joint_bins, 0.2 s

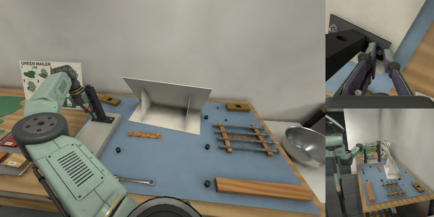R joints -63 102 103 44 63 95 5, 736 415 68, -2 -18 -98, -26 95 -17, 13. Torso joints 600. Base. Camera 240 3 557, 75 3 -66, 3 -100 0

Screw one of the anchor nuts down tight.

128 129 130 129 126 127 199 26 128 128 128 128
